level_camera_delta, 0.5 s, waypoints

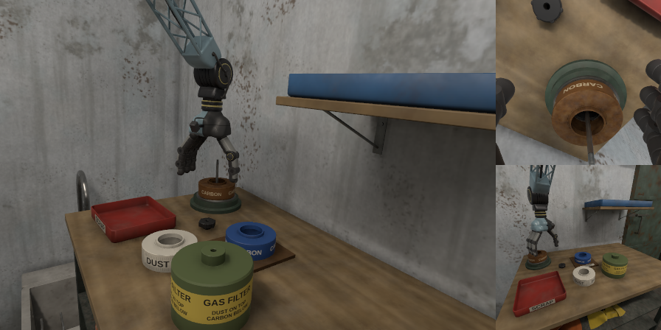R -100 241 879, -1 100 -1, -91 0 42, 137, tips 0 -81 176, 30 78 179, 0 79 178, -30 79 178. Camera 379, 2 24 97, 100 -6 0

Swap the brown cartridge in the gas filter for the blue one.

R518496585501500499501t500499500i500500500m500500500r500499500
